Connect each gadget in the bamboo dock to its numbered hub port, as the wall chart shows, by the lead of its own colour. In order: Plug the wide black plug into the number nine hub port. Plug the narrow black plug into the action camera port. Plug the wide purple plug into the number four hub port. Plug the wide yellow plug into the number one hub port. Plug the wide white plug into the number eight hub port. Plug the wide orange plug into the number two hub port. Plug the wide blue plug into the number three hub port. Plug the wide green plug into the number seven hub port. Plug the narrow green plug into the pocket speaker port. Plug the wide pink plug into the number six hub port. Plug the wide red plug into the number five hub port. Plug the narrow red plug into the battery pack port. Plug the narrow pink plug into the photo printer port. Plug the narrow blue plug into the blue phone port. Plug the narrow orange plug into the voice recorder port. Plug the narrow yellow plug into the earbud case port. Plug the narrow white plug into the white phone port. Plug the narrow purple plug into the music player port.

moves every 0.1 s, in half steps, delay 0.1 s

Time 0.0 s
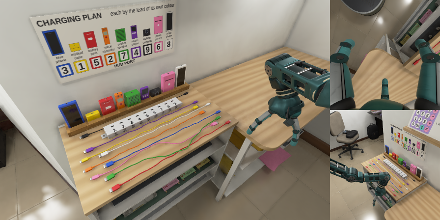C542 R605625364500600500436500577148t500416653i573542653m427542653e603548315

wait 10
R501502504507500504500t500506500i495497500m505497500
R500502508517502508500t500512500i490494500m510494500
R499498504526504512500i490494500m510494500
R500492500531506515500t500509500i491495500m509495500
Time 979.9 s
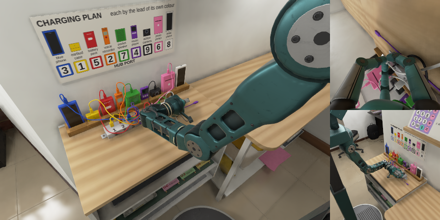C542 R524638417535548580416553505003t500496648i511506652m489507652e532597327

hold
R500500498
hold
hold
R500496500
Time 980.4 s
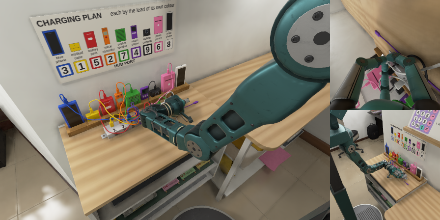C542 R524639417535548580416554505003t500496648i511506652m489507652e532597327

R503482497500502506500
R507462494497508513500
R509440496495512522500
R511422501496514532500
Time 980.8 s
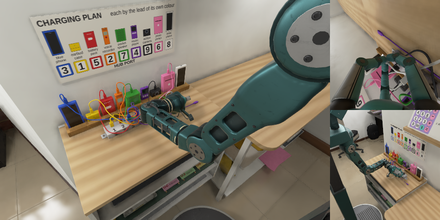C542 R525633416535551578412548508003t500496648i511506652m489507652e534598325

R511414512494516543500
R512414524493518551500
R513420536494516555500
R514432546494514557500
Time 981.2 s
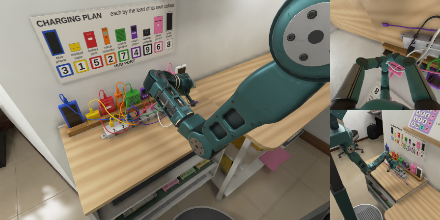C542 R527615419524565572403516517003t500496648i511506652m489507652e535598328

R516444556496510559500
R516452564498508558500
R512462571496506559500
R508470579494504559500
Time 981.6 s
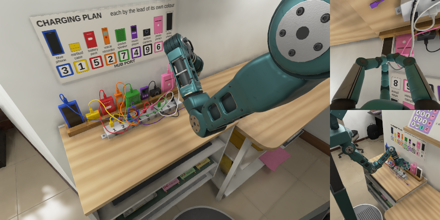C542 R530603434494572569409468525003t500496648i511506652m489507652e537590347

R502480582490506556500
R497488585485510555500
R492496581476514550500
R488500575468518543500
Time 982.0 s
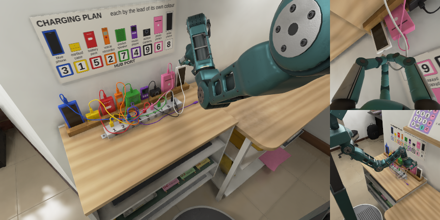C542 R530600450471572564427440534003t500496648i511506652m489507652e542582360

R488500559465524532500
R488500540466524519500
R489498521469522510500
R492496510476518504500
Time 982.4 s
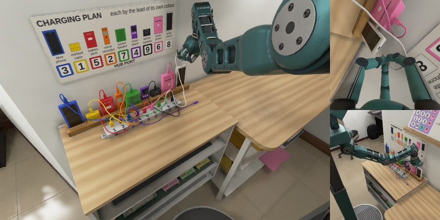C542 R527600461465579550448439560003t500496648i511506652m489507652e545562378

R495496503484512502500
R498498499492506500500
R500500498496502499500
hold
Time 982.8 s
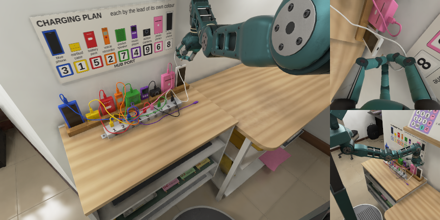C542 R526599462468584544454445570003t500496648i511506652m489507652e544551384

R498500500
hold
hold
R500500500
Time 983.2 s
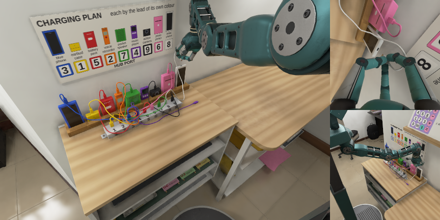C542 R526599462468584544454446570003t500496648i511506652m489507652e544550384

R500510500e500512500
R500520500e500522500
R500522500e500524500
hold
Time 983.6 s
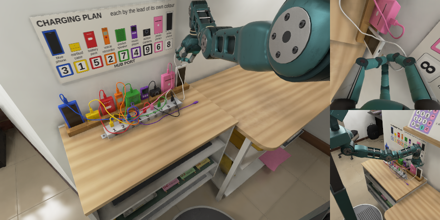C542 R526602462468584544454446570003t500496648i511506652m489507652e544552384

hold
hold
hold
hold
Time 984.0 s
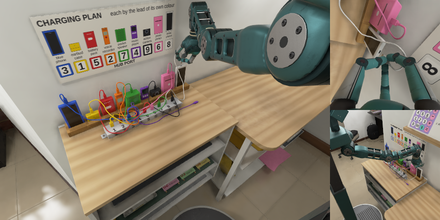C542 R526603462468584544454446570003t500496648i511506652m489507652e544554384

hold
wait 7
R500506500
R501512498
R501512498
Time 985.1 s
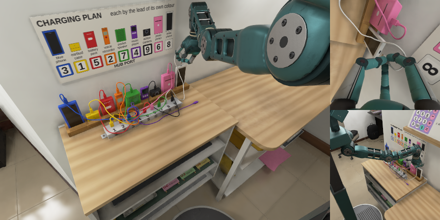C542 R526604462468584544454446570003t500496648i511506652m489507652e544554384

R500510500
R500508500
R500506500
R500506500
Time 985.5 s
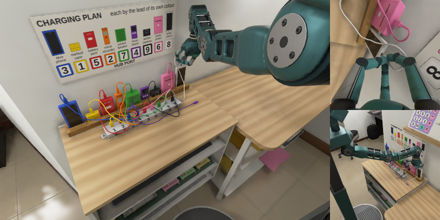C542 R526606462468584544454446570003t500496648i511506652m489507652e544554384

R500506500
R500506500t500509494
hold
hold
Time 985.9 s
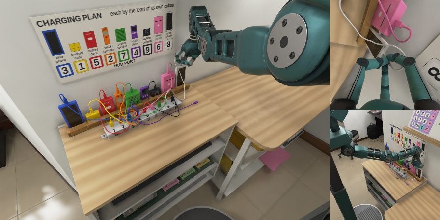C542 R526607462468584544454446570001t500499646i511506652m489507652e544554384

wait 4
R500508500t500510494i473484479m528484479
R500510500
R500512498498500499500
R500514498
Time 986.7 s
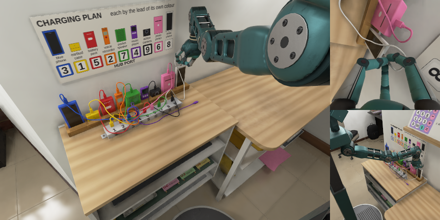C542 R526607462468584544454446570001t500500646i511506652m489507652e544554384

R500516500
R500516500
hold
hold
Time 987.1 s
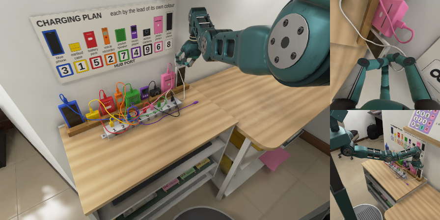C542 R526608462468584544454446570001t500501645i511506652m489507652e544554384

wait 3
R500516498t500509494i471483477m530483477
R500518498
R500520498
R500522498t500509494
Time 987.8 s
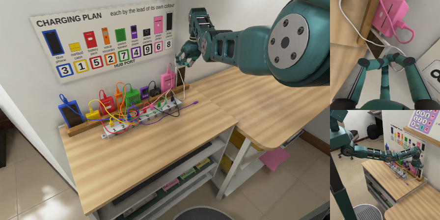C542 R526608462468584544454445570002t500502645i511506652m489506652e544554384

R500524498
hold
R500522498
hold
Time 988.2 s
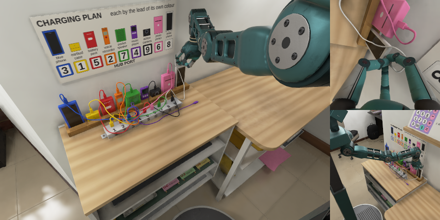C542 R526609462468583545454445570003t500503644i511506651m489507652e544555383

hold
hold
hold
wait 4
R500512498
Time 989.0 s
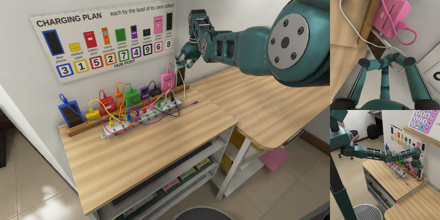C542 R526610462468584544454445570003t500503644i511506652m489506652e544555383

R500510500
R500508500
R500506500
R500504498
hold
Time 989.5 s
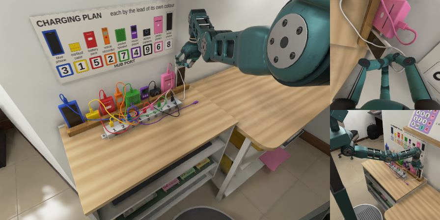C542 R526609462468584544454446570003t500503644i511506652m489507652e544555383

hold
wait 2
R500500500500500500500
hold
hold
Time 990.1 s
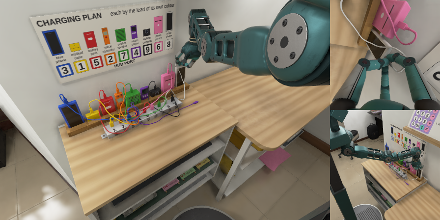C542 R526609462468584544454446570002t500503645i511506652m489507652e544555383

hold
R500502500t500507495i472484478m529483478
R500504500t500498501i482490488m519489488
Rt500484506i498499497m503498497
R500504500498500500500t500478508i506503501m495503501
Rt500479507i506504501m494503501
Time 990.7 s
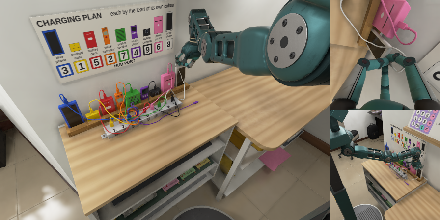C542 R527609462468584544454446570001t500500646i511507652m488507652e544555383

Rt500490503i506503502m494503501
hold
Ri501501500m499500500
hold
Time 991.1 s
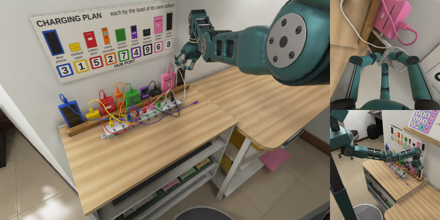C542 R527610462468584543454446571024t500480653i517510653m482510653e544555384

hold
R500498500502500501500
R503494495510500506500
R508486490518500512500
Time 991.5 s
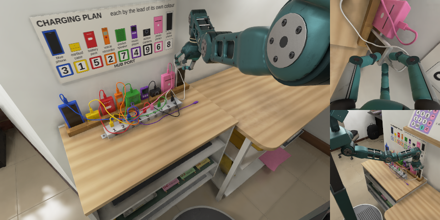C542 R527609462467583545455445570023t500480653i517510652m483510653e544555383

R512474482525500516500
R519460477533500523500
R525448469538500527500
R526446463541496523500i499500500
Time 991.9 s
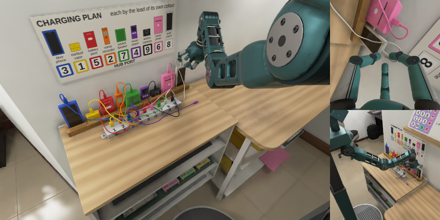C542 R529602458457567560464426556023t500480653i517510652m483510653e549573373

R520464464536488495500
R514486467527482470500
R505506470518478456500
R502518468510476450500
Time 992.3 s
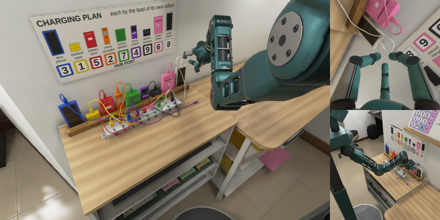C542 R534596449456557570448421531023t500480653i517510652m483510653e551587360

R500524467503476448500
R500528467497478449500
R498534468493480448500
R495536466489480447500
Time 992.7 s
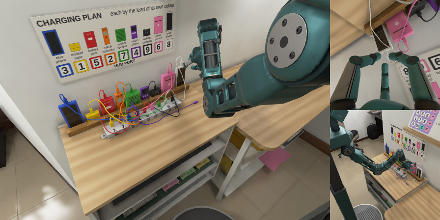C542 R534602443467570563420444521023t500480653i517510652m483510653e547589357

R494538467487482450500
R494540467485482450500
R495542466485482448500
R495542466485482448500
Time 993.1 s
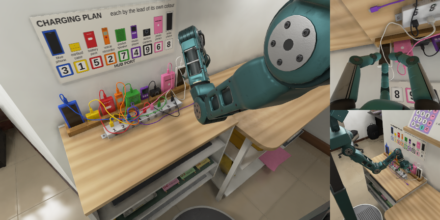C542 R534610435489585552403480512023t500480653i517510652m483510653e540591353

R494544469483482449500
R495544472483482449500
R496542476485480450500
R496542478487480450500
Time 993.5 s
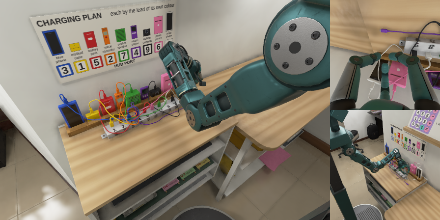C542 R533620428517590541402520497023t500480653i517510652m483510653e534593348

R497542482489480449500
R500542485489478449500
R501540487490476451500
R502538491491478455500
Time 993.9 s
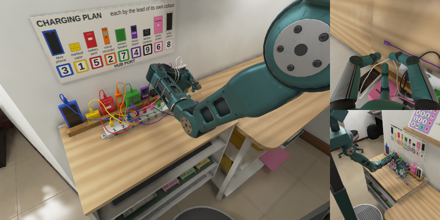C542 R534629424544581538418554479023t500480653i517510652m483510653e530594343

R505532497492482461500
R506524499494484469500
R504516501495488479500
R502512501497492486500
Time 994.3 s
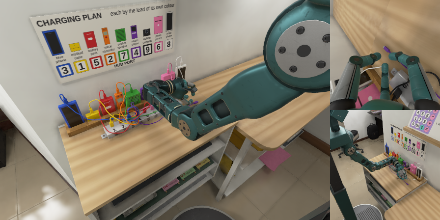C542 R535635424560569540440572465023t500480653i517510652m483510653e527594341

hold
R500500500500500498500
hold
hold
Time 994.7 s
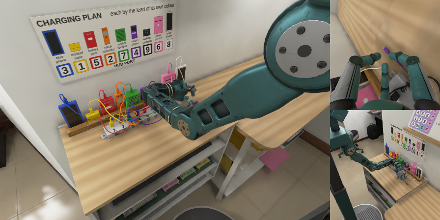C542 R536636424562567541444574463023t500480653i517510652m483510653e527594342

hold
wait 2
R508506506
R517512510
R524516514
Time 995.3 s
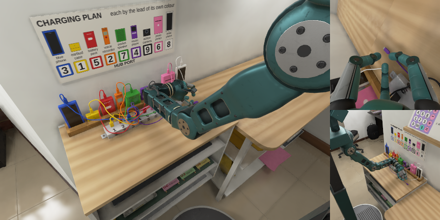C542 R537637425562567541444574463023t500480653i517510652m483510653e527594342

R525518516499500502500
R523522517
R522522515
R518522512
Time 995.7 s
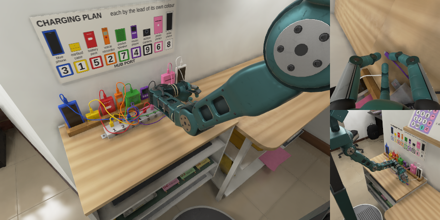C542 R542641428561568540443573463023t500480653i517510652m483510653e529593345

R512518507
R505514505
R502510501
hold
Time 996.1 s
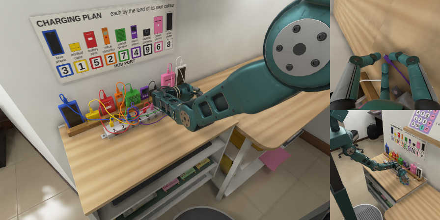C542 R544644430562568540443574463022t500480653i517510652m483510652e529592347

hold
Rt500503500i498499500m502499500
R502506500t500505500i496498500m504498500
Rt500505500
Rt500505500i497498501m503498501
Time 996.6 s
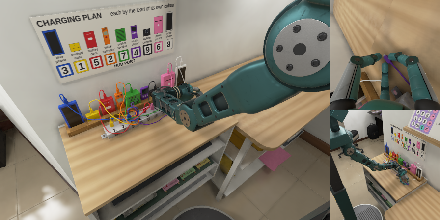C542 R544645430561568540443574463018t500483653i515508652m485508652e529591348

R500504500t500502499i499499499m501499499
Rt500504498i495497497m505497497
Rt500504497i493496496m507496496
hold
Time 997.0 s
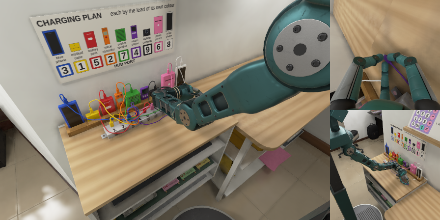C542 R544645430562568540443574463011t500487652i513507652m487507652e528591348

hold
hold
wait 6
R503490495500500502500
R505476486505500503500
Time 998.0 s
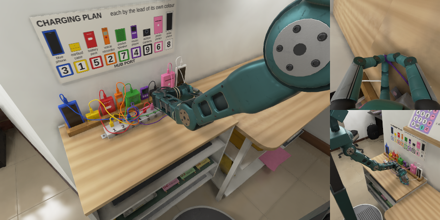C542 R544645430561568540443574463008t500491650i512507651m488507651e528591348

R505462470514502505500
R501456454521502511500
R491460447529500517500
R479464443536500522500
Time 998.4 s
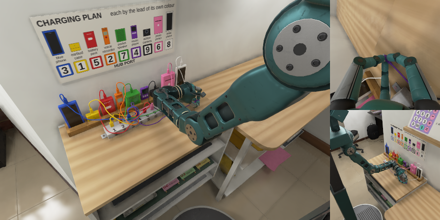C542 R545638424558567546439573470008t500491650i512507652m488507652e534598337

R467476451539498525500
R458488463539498525500
R453500477539498525500
R453508487537498524500
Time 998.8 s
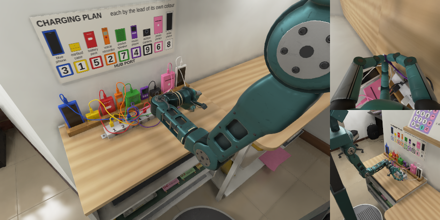C542 R538632414546561565426567489008t500491650i512507652m488507652e539604323

R456516499530500519500
R461520510522500515500
R471520516513498511500
R483518515508498506500
